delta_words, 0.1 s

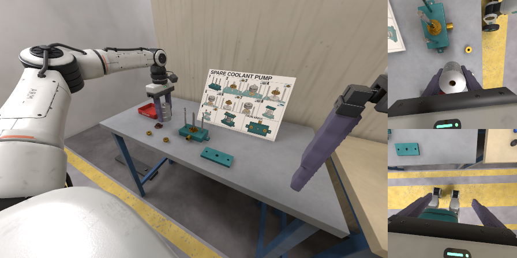R 204 164 66, 0 100 0, 78 0 -63, 128. L -143 317 565, 0 100 0, -49 0 -87, 56. Base. Camera 406, 0 57 82, 100 0 0

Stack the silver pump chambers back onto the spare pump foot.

R near 1 L right 1 up 23 near 1 tipaway 0 close 10
